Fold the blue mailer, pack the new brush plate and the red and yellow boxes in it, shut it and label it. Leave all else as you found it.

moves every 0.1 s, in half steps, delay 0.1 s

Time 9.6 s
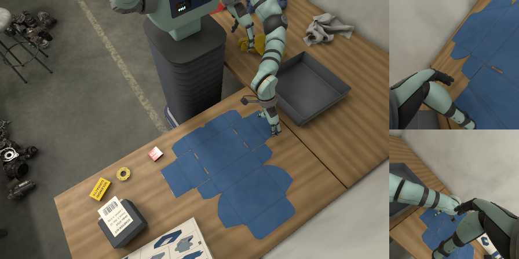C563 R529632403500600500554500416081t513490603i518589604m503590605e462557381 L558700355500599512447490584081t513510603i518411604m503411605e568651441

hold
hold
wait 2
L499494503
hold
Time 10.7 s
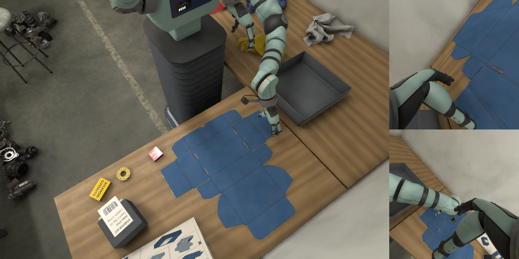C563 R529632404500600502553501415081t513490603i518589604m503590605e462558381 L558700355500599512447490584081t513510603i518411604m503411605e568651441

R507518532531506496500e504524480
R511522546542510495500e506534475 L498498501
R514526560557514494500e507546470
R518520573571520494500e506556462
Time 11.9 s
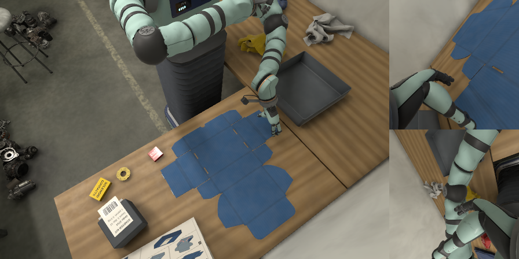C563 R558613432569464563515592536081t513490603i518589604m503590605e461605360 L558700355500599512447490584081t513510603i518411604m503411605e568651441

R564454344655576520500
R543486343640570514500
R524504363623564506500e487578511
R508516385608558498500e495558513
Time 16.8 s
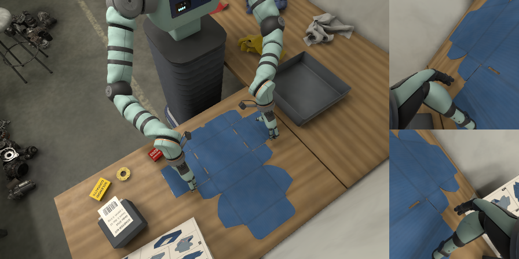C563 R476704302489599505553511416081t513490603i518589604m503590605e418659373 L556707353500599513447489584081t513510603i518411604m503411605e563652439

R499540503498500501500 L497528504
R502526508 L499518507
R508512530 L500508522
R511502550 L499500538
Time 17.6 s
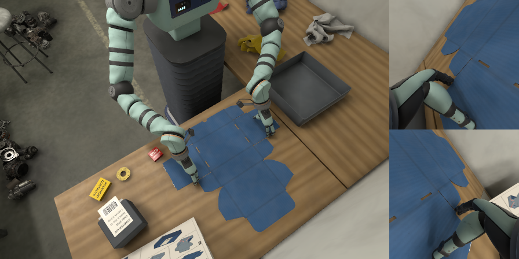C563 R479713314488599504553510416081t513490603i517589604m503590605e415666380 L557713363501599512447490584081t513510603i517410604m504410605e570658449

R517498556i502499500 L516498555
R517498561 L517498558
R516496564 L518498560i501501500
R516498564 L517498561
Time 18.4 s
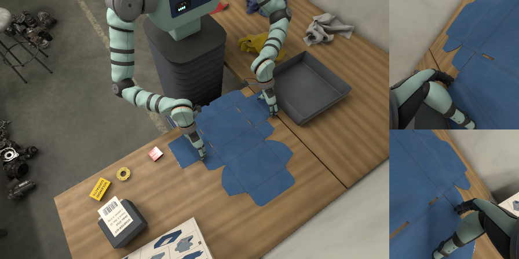C563 R486713340488599505553510416081t513490603i519589604m503591605e413675392 L565713388501599512448490585081t513510603i518411604m504410605e583663474

R515500562m501497501 L517500561i499500500
R514498560 L518500560
R515498557m502496501 L517500556m499502501
R513500554 L515500553
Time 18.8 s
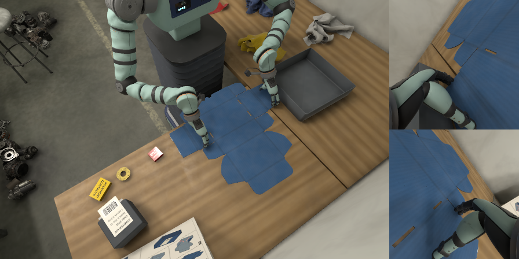C563 R490713354488599505553510416081t513490603i518589604m503591605e415679399 L569713401501599512448490585081t513510603i518411604m504409605e588661485

R514500551 L515500548500502500500m499503501
R512500548 L513502545
R509500542 L513502540
R508500534 L510500533m499503500
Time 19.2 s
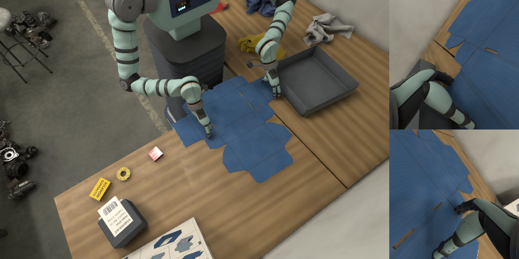C563 R493713364488599505553510416081t513490603i518589604m504590605e416682405 L572713411502599512450491586081t513510603i518411604m503410605e590658495

R505500520 L505500520
hold
hold
hold
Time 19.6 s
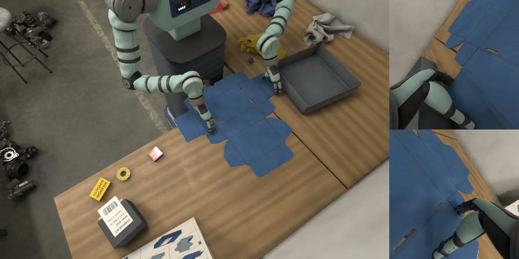C563 R494713368488599505553510416081t513490603i518589604m504589605e417683406 L573713415501599512449490586081t513510603i518411604m503411605e591658498

R498494501 L496484500
R498490501m500498500 L492468497m500501501
R498488501m500499500 L488462499501504502500m501499500
R497488499m499501500 L487468506501512502500
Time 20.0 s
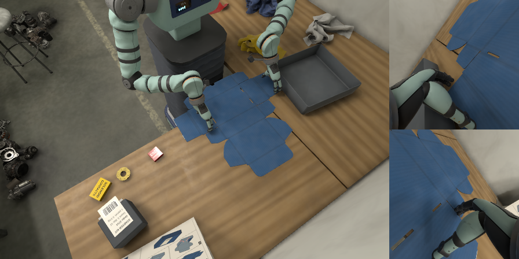C563 R494711368488599505553511416081t513490603i518589604m504587605e418683407 L572708415501599512450490586081t513510603i518411604m503412605e592656497

R497488499m499502500e498496492 L486480516501522502500
R496490497 L485490525502530504500m500499500
R494492496 L487496529502534504500
R493492495 L487498529500534504500
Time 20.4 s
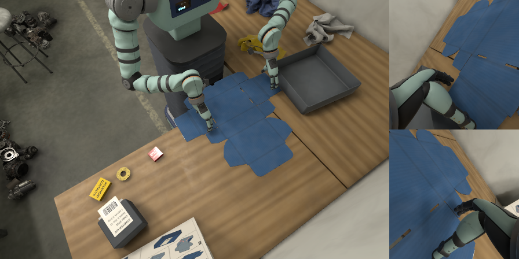C563 R493710367488599505553511416081t513490603i518589604m503589605e417682405 L569705419502599513470488595081t513510603i518411604m504410605e595651502

R492492493 L485496529500534504500
R490492494500498500500 L485496529502534504500
R489494492 L486498527502534504500
R488494490 L486498527501534506500
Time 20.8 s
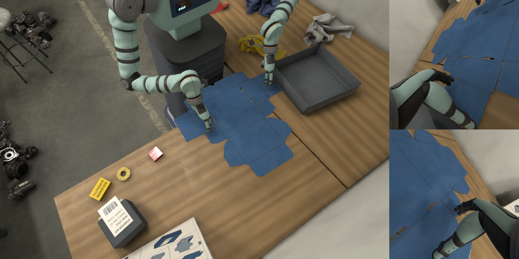C563 R492709366488599505554511416081t513490603i518589604m503589605e416682404 L566705425502599513496487599081t513510603i518411604m504410605e598645507

R487494491 L487496529501534506500
R486496489 L485496529502534504500
R486496489 L485496529502534504500
R486496489 L486496527500534504500
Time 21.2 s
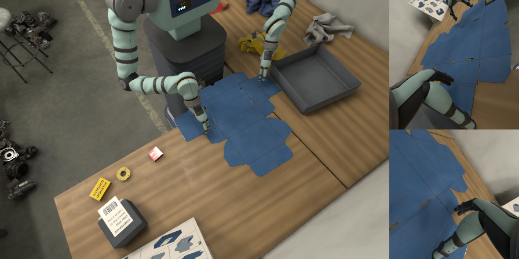C563 R489708363488599505554511416081t513490603i518589604m503589605e414681403 L563705432503599513523487596081t513510603i518411604m504410605e600638511

R488496490 L486498527500534504500
R489496492 L489498528502534504500
R490496494 L491496527502534504500
R490496494 L491496527502536504500
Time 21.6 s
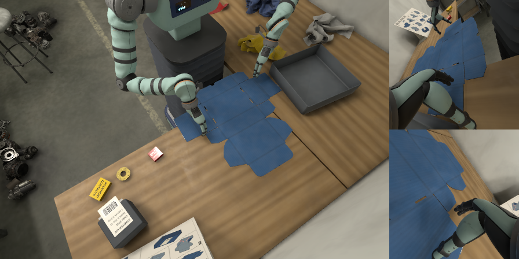C563 R487708361488599505554511416081t513490603i518589604m503589605e412680403 L561705438503599513548487587081t513510603i518411604m504410605e601632513

R491496495 L493496526501536506500
R493496495 L492498524501532506500
L495498516501518502500
R497498499
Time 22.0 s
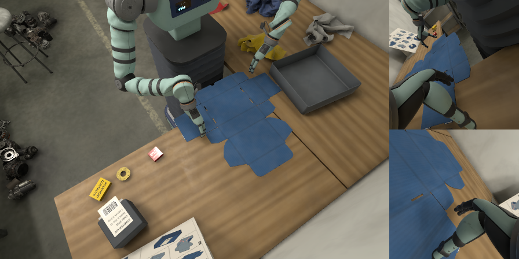C563 R486707360488599505554511416081t513490603i518589604m503589605e411680402 L560705442503599513566489574081t513510603i518411604m504410605e602628513

L498496501500502500500
hold
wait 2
L498498501
R496498502 L498500501
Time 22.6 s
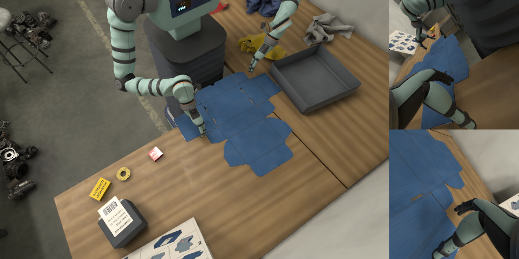C563 R486708360488599505554511416081t513490603i518589604m503589605e411680402 L560705442503599513567489574081t513510603i518411604m504410605e602628513

R496500500
L496498502
hold
hold
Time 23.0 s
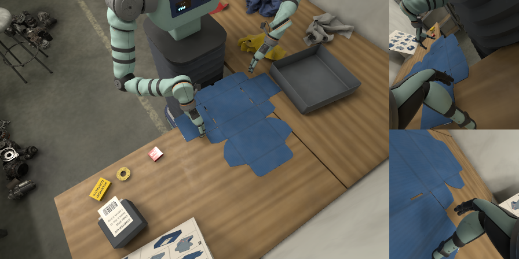C563 R485708360488599505554511416081t513490603i518589604m503589605e411680402 L560705442503599513567489574081t513510603i518411604m504410605e602628513

hold
R496476500499498498500
R488458495t500502501i500498501m500498500
R463468478500494496500
R436486460499490494500i500496501
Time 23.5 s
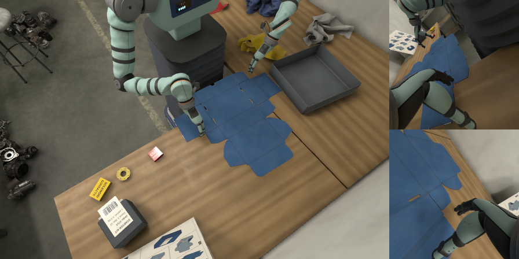C563 R484703358489599505555510417081t513490604i518588604m503588605e407678401 L560705442503599513567489574081t513510603i518411604m504410605e602628513

R420494450499488494500t500504501i500495501
R415496448499488494500t500511503i500491502m500497501
R415496450496488493500t500504500i500498500m500495500
R417494449496488493500t500503500i500498500
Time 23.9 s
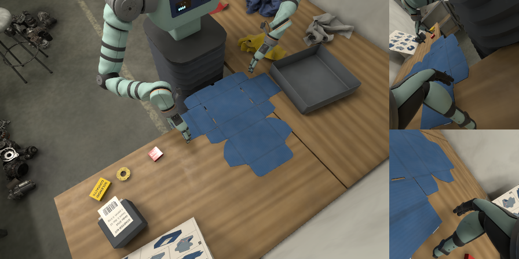C563 R466702347494600503563507423074t513497605i517581606m503586606e389669400 L560705442503599513567489574081t513510603i518411604m504410605e602628513

R420496450497488495500i500500499m500497499
R423496451497490495500t500503500i500498500m500499500
R433494459497492495500t500517501i500490501m500495500
R447494470497492495500t500502500i500498500m500498500
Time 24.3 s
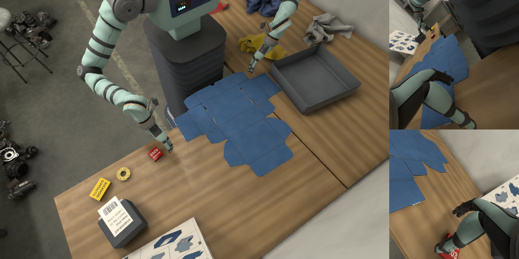C563 R449701336498600501570502428068t513500605i518579606m503582605e378659401 L560705442503599513567489574081t513510603i518411604m504410605e602628513

R470496484t500511500i500492500m500494500
Rt500492499i500505499m500501500
Rm500501500
R501498502
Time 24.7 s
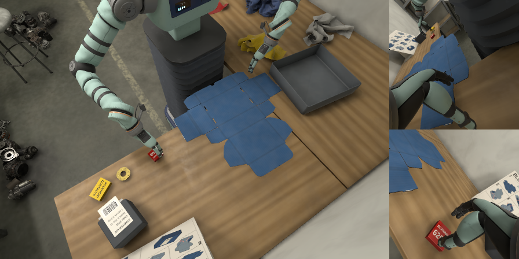C563 R444701333500600500572500430059t513505605i518575606m503579605e376658401 L559705442503599513567489574081t513510603i518411604m504410605e602628513

R498502501
R495518498500502500500
R491534495500504500500
R491536495
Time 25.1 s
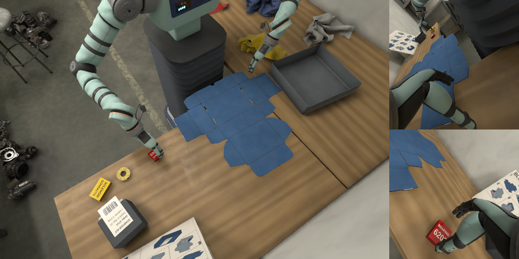C563 R443704332500600500571500430067t513500605i518579605m503580605e377659402 L560705442503599513567489574081t513510603i518411604m504410605e602628512

R494532496e512520512
R497528499
R499522503
R499510503
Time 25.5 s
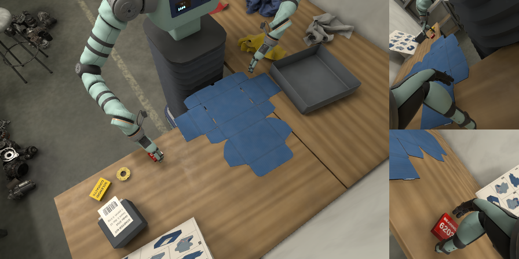C563 R442712331500600500571500429067t513500605i518579605m503580605e380663404 L560705442503599513567489574081t513510603i518411604m504410605e602628513

R499502503
hold
Rt500501500i500497500m500497500
Rt500503500i500495500m500495500
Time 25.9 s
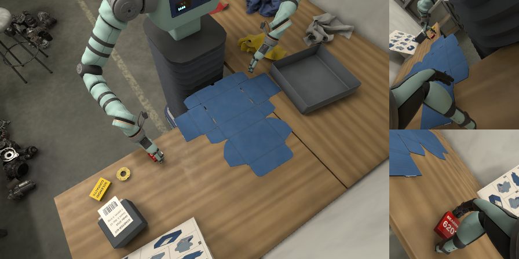C563 R442713331500600500571500429067t513500605i518579605m503580605e380663404 L560705442503599513567489574081t513510603i518411604m504410605e602628513

Rt500503500i500495500m500495500
Rt500503500i500495500m500495500
Rt500503500i500495500m500495500
Rt500503500i500495500m500495500
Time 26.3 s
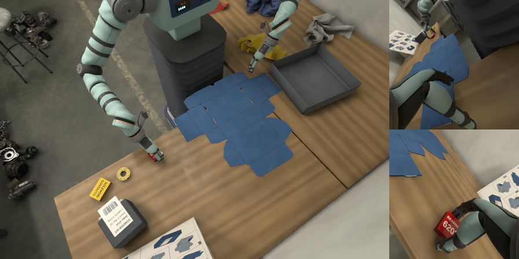C563 R442713331500600500571500429058t513503605i517573605m503573605e380663404 L560705442503599513567489574081t513510603i518411604m504410605e602628513

Rt500503500i500495500m500495500
Rt500503500i500495500m500495500
Rt500503500i500495500m500495500
Rt500503500i500495500m500495500
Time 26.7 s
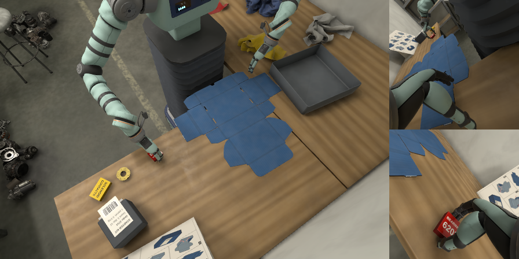C563 R442713331500600500571500429048t513506605i517567605m503567605e380663404 L560705442503599513567489574081t513510603i518411604m504410605e602628513

Rt500503500i500495500m500495500
Rt500501500i500499500m500499500
Rt500506499i500498499m500499499
Rt500511499i500495499m500498499
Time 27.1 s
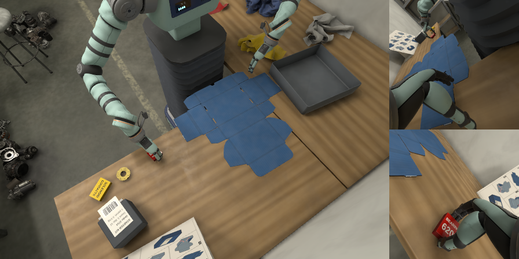C563 R442713331500600500571500429046t513507605i517564605m503565605e380663404 L560705442503599513567489574081t513510603i518411604m504410605e602628513

Rt500512499i500494499
Rt500512499i500492499m500495499
Rm500494499
Ri500492499
Rm500495499
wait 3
R500494500
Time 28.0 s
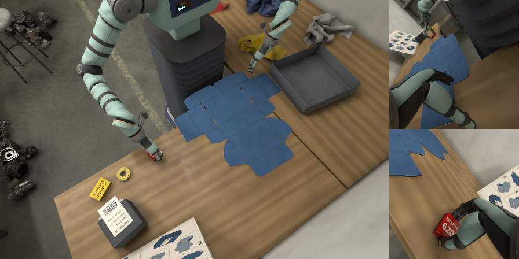C563 R442713331500600500571500429044t513508604i518564605m503564605e380663404 L560705442503599513567489574081t513510603i518411604m504410605e602628513

hold
hold
R499496503
hold
R499488503
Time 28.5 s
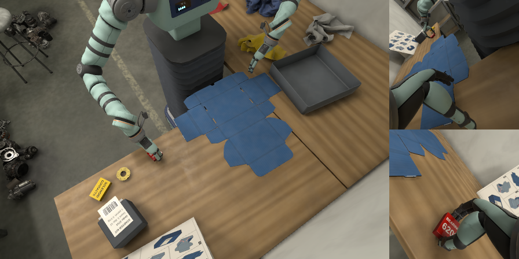C563 R442713331500600500571500429044t513508604i518564605m503564605e380663404 L560705442503599513567489574081t513510603i518411604m504410605e602628513

R499474503
R498466496
R497464488
R495472471
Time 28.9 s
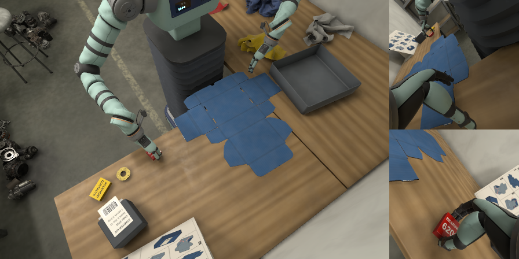C563 R442707330500600500570500429044t513508604i518564605m503564605e378660402 L560705442503599513567489574081t513510603i518411604m504410605e602628513

R492484448
R492492428
R489496414
R488496408
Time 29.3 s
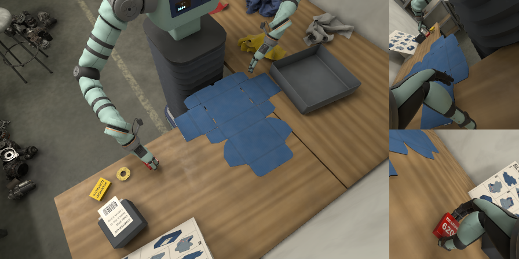C563 R440706315500600501571500429044t513508604i518564605m503564605e384658391 L560705442503599513567489574081t513510603i518411604m504410605e602628513

R487494406
R488496417
R490500434
R493508454
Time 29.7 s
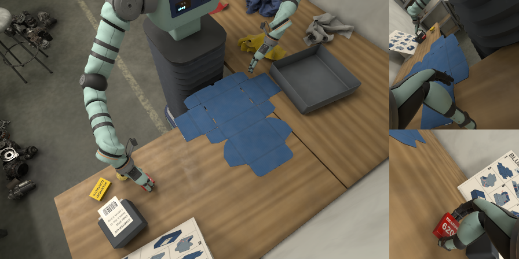C563 R437706296501600501571500429044t513508604i518564605m503564605e395655379 L560705442503599513567489574081t513510603i518411604m504410605e602628513

R498522477
R499528494
R498524501
R499516503
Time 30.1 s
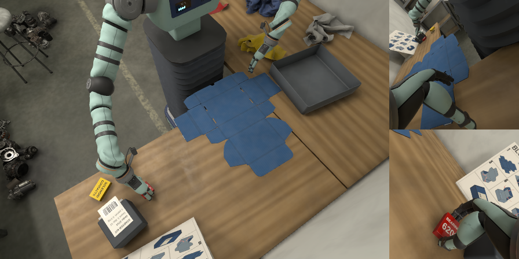C563 R437712293500600500571500429044t513508604i518564605m503564605e400656377 L560705442503599513567489574081t513510603i518411604m504410605e602628513

R499506503
Rt502512499
hold
hold
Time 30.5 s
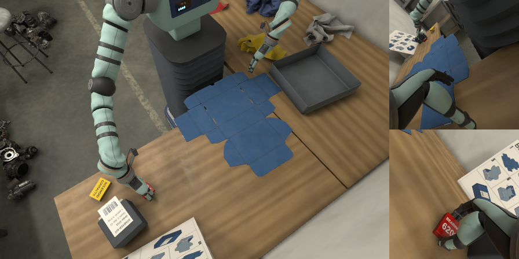C563 R437713293500600500571500429044t514508604i518564605m503564605e401656377 L560705442503599513567489574081t513510603i518411604m504410605e602628513

Rt500506500i500496500m500498500
Rt499500500i500499500m500501500
Rt499499500i500501500
R501496502t499499500i500502500m500502500
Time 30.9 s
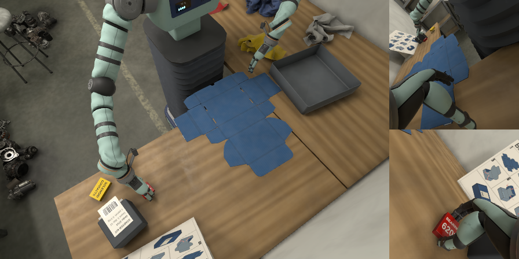C563 R437713293500600500571500429046t514506604i518565605m503565605e401656377 L560705442503599513567489574081t513510603i518411604m504410605e602628513

Rt500498500i500502500m500502500
Rt500497500i500503500m500503500
Rt500493500i500510500m500510500
Ri500511500m500510500
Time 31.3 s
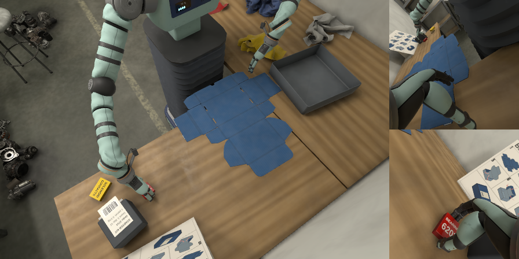C563 R437713293500600500571500429054t513503605i518570606m503570606e401656377 L560705442503599513567489574081t513510603i518411604m504410605e602628513

Rt499498500m500508500
hold
R498488501
R498474501
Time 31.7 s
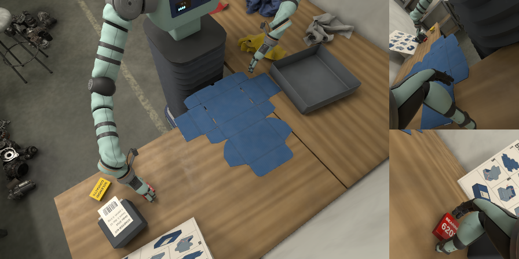C563 R437712293500600500571500429064t513501605i518577605m503577606e401656377 L560705442503599513567489574081t513510603i518411604m504410605e602628513

R499466503
R502462504
R509468513500502500500t500499500i500501500m500501500
R520482532
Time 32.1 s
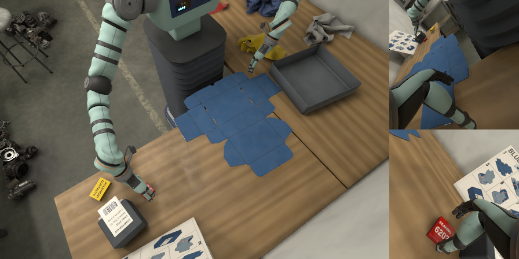C563 R438705294500600500570500429065t513501605i518578605m503578605e397654377 L560705442503599513567489574081t513510603i518411604m504410605e602628513

R534492550501504502500t500498500i500502500m500502500e479518526
R545496565502506504500
R552498575502506504500t500497500i500503500m500503500
R554500578502506504500t500498500
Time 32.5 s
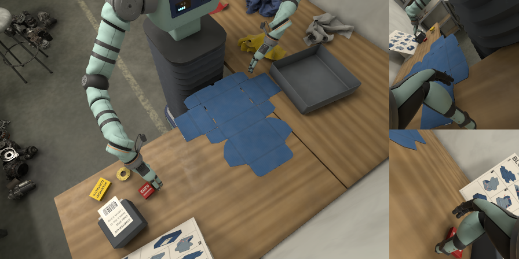C563 R447705307497600501567502426069t513498604i518580605m503580606e392658384 L560705442503599513567489574081t513510603i518411604m504410605e602628513

R556502577502506504500t500497500i500503500m500503500
R556502577504506503500
R556500577503506501500t500497500i500503500m500503500e512530525
R554500578501506502500e519534526
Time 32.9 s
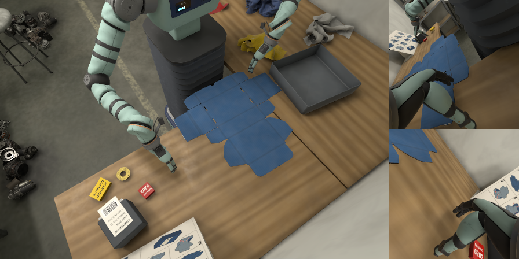C563 R460706324495600502563505423076t512495604i518584605m503583606e392664390 L560705442503599513567489574081t513510603i518411604m504410605e602628513

R554500578502506504500t500498500i500502500m500503500
R556502577502506504500
R556502577502506504500t500498500i500502500m500503500
R554500578503506505500
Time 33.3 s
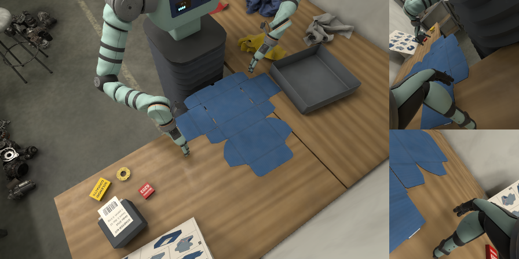C563 R472706341492600503559507419081t512492604i518586605m503586606e398671395 L560705442503599513567489574081t513510603i518411604m504410605e602628513

R549500574502506504500t500498499i500502499m500503499
R544500563503506501500m500502500
R534500550504504503500t500499500i500503499
R525500537
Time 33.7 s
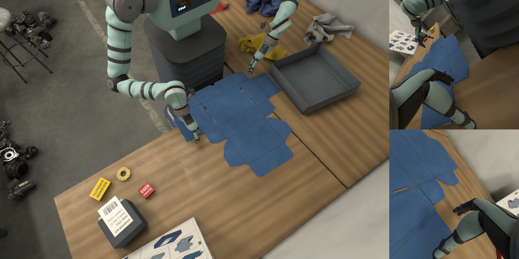C563 R482707355490599505555510417081t512491603i518585605m503589605e407677400 L560705442503599513567489574081t513510603i518411604m504410605e602628513

R516498523500502500500
hold
hold
hold
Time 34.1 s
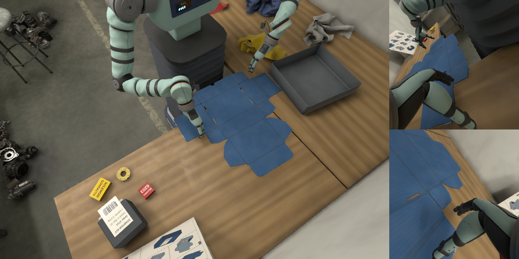C563 R485707358490599505554510417081t512490603i518587605m503589606e409679401 L560705442503599513567489574081t513510603i518411604m504410605e602628513

hold
R498498501
R498500501
hold
R496498500
hold
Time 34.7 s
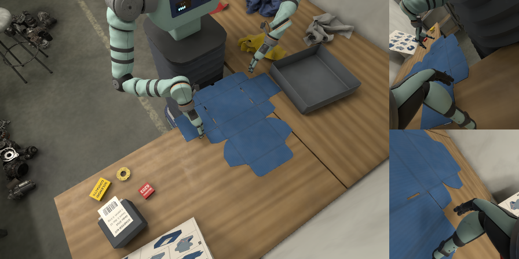C563 R485707358489599505554510417081t512490603i518587605m503589606e409679401 L560705442503599513567489574081t513510603i518411604m504410605e602628513

R498498501
R499500503 L498500501
R501512506 L497516504500506500500
R503524510t501499500m500501500 L497532504500510500500
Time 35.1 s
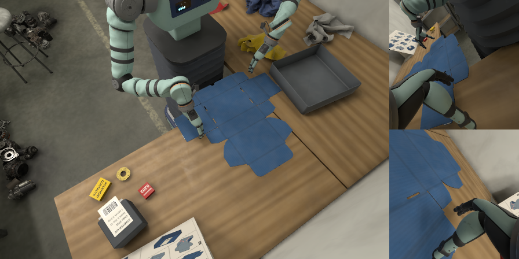C563 R485708358490599505554510417081t512490603i518587605m503589606e409679402 L560706442503599513567489573081t513510603i518411604m504410605e602629512

R503524510501500502500 L499532503500508500500
R504518507t500499500 L496524500500502500500
R501508506 L482512500500494500500
R499500507 L470500502500490500500
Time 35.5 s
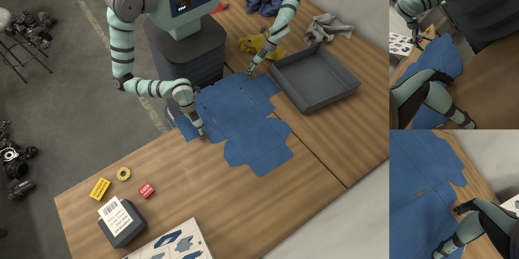C563 R486713360489599505554511417081t513489603i518587605m503590606e409680403 L559713442503599513570489571081t513510603i518411604m503411605e601634511

Ri500502499 L475498503e498506496
L489498501500498500500
Lm501498500
hold
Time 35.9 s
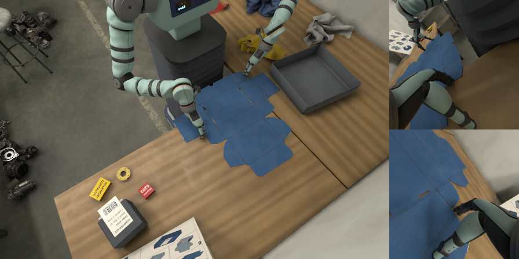C563 R486713361489599505554510417081t513489603i518587605m503590606e409679403 L555713443502599512567490574081t513510603i518411604m503412605e601634511

Ri500503499m501500500 B500499500
Ri500504499 Lm500497500 B500493500
B500481500
Ri500501500 B500468500
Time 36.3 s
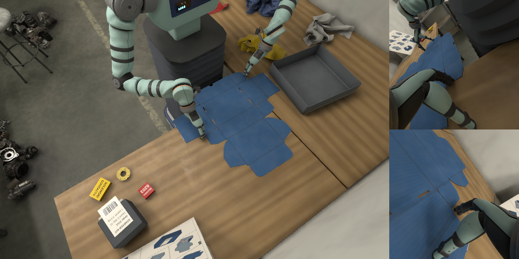C563 R484713359488599505554511417081t513489603i518590604m504590606e406679401 L553713441501599512567491574081t513510603i518411604m504412605e598634509

Lm500496500 B500457500
B500448500
B500442500
Rm499499500 Lm500499499 B499440500
